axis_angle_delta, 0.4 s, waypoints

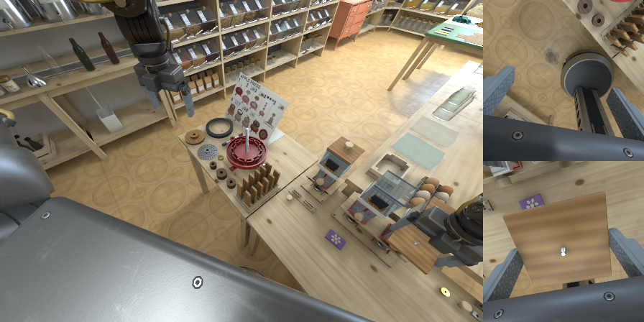R 378 -382 318, 0 0 -100, -56 -83 0, 99. L 471 361 509, 0 0 -100, 0 -100 0, 110. Base. Camera 120 24 830, 57 20 -80, 33 -94 0

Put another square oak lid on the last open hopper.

right position: 8.4 0.6 4.6; rotation: 0.03 0.05 1.00 1.0; gripper: 9.5
left position: 0.0 0.1 0.0
base: 0.0 0.0 0.0
